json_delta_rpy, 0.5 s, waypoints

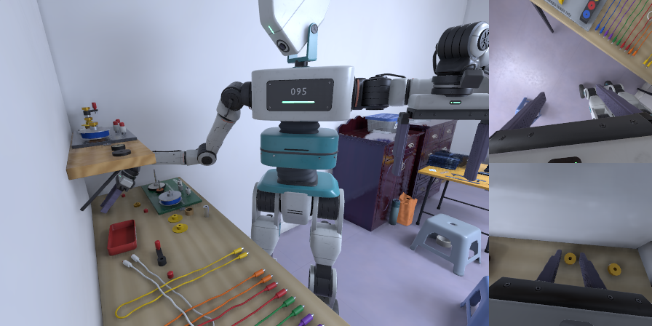R 226 -807 21, 49 -46 -74, -69 -72 0, 46. L 349 311 318, 0 0 -100, 0 -100 0, 128. Base. Camera 935 51 515, -91 -27 -32, -28 96 -3

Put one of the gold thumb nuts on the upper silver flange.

{"right": {"position": {"x": -0.5, "y": 0.3, "z": 0.1}, "rotation": {"roll": 0.0, "pitch": 0.0, "yaw": 0.3}, "grip": 0.16}, "left": {"position": {"x": 0.2, "y": 0.0, "z": -0.1}}}
